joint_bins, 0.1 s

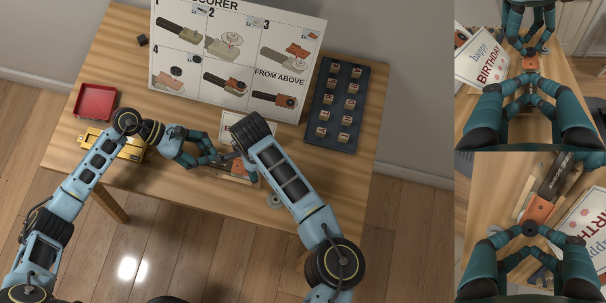R joints 83 6 -86 61 -105 92 -160, 562 -30 863, 8 -11 -99, 82 57 0, 22, tips 19 -20 130, 19 19 131, -19 6 127, -19 -6 127. L joints 32 27 -23 80 -88 77 -160, 542 93 855, 9 -88 -47, -99 -10 0, 0, tips 19 5 131, 19 -8 130, -19 -7 130, -19 6 130. Torso joints 631. Base. Camera 177 -91 1964, 33 12 -94, 35 -94 0

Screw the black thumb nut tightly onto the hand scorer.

127 125 131 123 130 133 169 16 128 128 128 128 128 128 128 128 128 128 128 128 128 128 128 128 128 128 128 1 128 128 128 128 128 128 128 128 128 128 128 128 128 128 128 128
